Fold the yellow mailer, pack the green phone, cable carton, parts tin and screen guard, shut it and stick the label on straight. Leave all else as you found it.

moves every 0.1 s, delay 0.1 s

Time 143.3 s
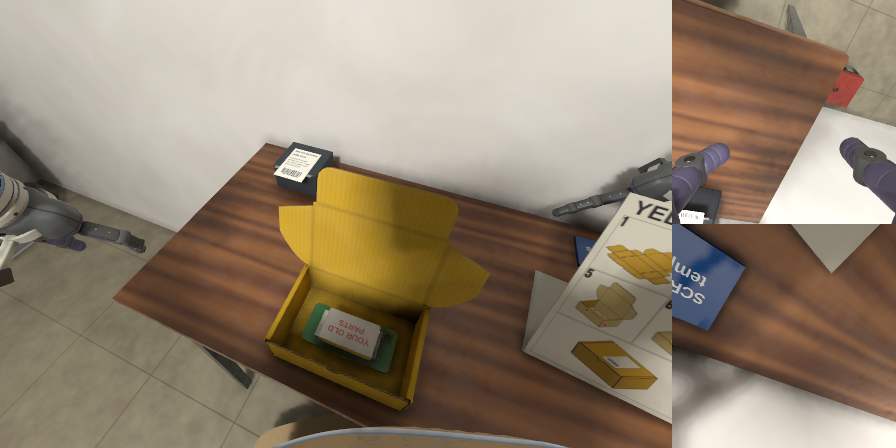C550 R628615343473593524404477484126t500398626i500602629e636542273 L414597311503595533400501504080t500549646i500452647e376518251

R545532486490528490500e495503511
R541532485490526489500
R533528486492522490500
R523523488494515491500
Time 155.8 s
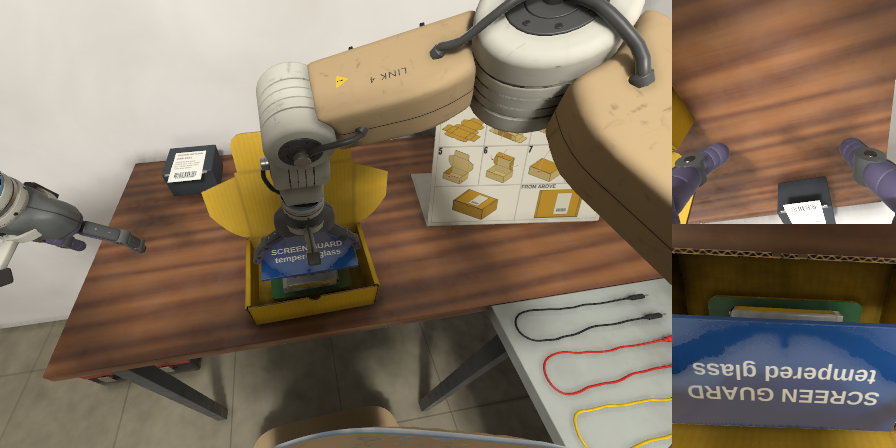C550 R489620323497599512402499480126t500409636i500590636e540526305 L414597311503595533400502504080t500549646i500452647e377518251

R501520499
R502515499
R502511498
R501505499
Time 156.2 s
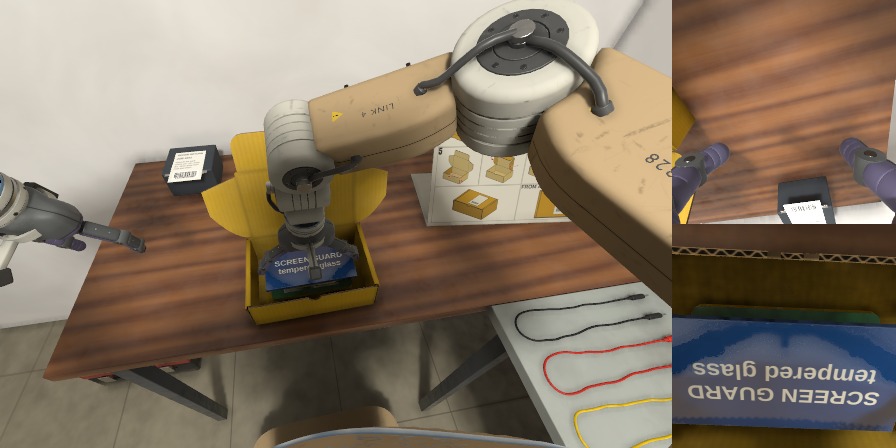C550 R489628323497599512402499480126t500409636i500590636e539533306 L414597311503594533400502504080t500549646i500452647e377518251

Rt500513506i500479509
Rt500504503i500493504
Rt500499499i500501499
Rt500497498i500504498
Rt500496496i500506497
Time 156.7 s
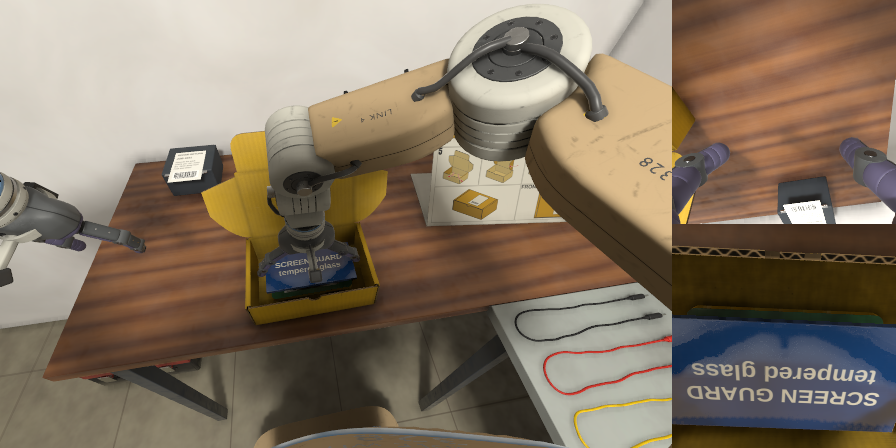C550 R489629323497599512402499480126t500407635i500592635e539534306 L414597311503594533400502504080t500549646i500452647e377518251

Rt500494494i500507496
Rt500497497i500502499
hold
Rt500501501
